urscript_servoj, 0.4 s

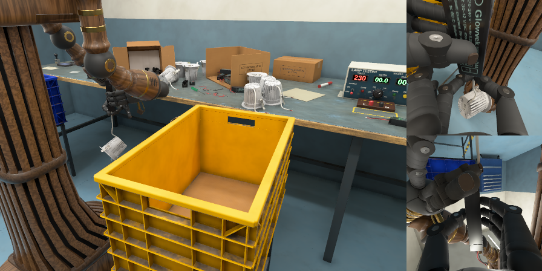R joints -2 -4 69 67 -103 154, 312 13 811, -35 92 -19, -93 -36 1, 20, tips 0 -20 145, 23 17 146, 0 17 146, -23 18 146. L joints 25 -8 25 32 -107 -57, 304 24 738, -78 -52 -36, -55 83 -1, 0, tips 0 8 144, 23 -78 145, 0 -7 147, -23 -80 145. Torso joints 862. Camera -515 -955 1172, 78 46 -42, 51 -86 0
servoj([-0.0270, -0.0718, 1.2013, 1.1766, -1.8028, 2.6829]) # right
rq_move(215) # right
set_thumb([0.000, -0.020, 0.145]) # right
set_index([0.023, 0.017, 0.146]) # right
set_middle([0.000, 0.017, 0.146]) # right
set_ring([-0.023, 0.018, 0.146]) # right
servoj([0.4315, -0.1356, 0.4319, 0.5653, -1.8692, -1.0034]) # left
rq_move(255) # left
set_thumb([0.000, 0.008, 0.144]) # left
set_index([0.023, -0.078, 0.145]) # left
set_middle([0.000, -0.007, 0.147]) # left
set_ring([-0.023, -0.080, 0.145]) # left
set_torso([0.862])

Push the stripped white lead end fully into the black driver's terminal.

servoj([-0.0301, -0.0720, 1.2049, 1.1767, -1.8008, 2.6832]) # right
rq_move(246) # right
set_thumb([0.000, 0.010, 0.130]) # right
set_index([0.023, 0.000, 0.139]) # right
set_middle([0.000, 0.000, 0.139]) # right
set_ring([-0.023, 0.001, 0.139]) # right
servoj([0.4333, -0.1368, 0.4321, 0.5644, -1.8713, -1.0027]) # left
set_thumb([0.000, -0.021, 0.125]) # left
set_middle([0.000, 0.036, 0.113]) # left
